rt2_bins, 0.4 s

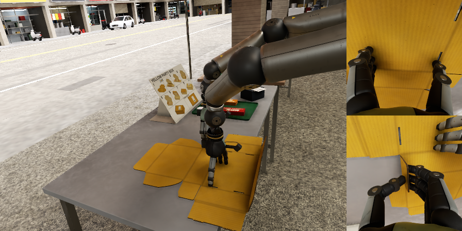R 648 -118 65, -3 13 -99, -5 99 13, 0, tips 0 -5 137, 23 11 143, 0 11 143, -23 11 143. L 565 55 17, 1 0 -100, -5 100 0, 126, tips 0 75 145, 23 -74 147, 0 -74 147, -23 -74 146. Base. Camera 297 831 614, 45 -80 -39, -89 -45 -9

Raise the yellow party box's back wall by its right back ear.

0 128 133 129 106 140 127 255 128 132 127 128 123 127 128 123 127 128 123 127 128 129 128 128 128 128 19 128 129 128 128 128 128 128 128 128 128 128 128 128 128 128
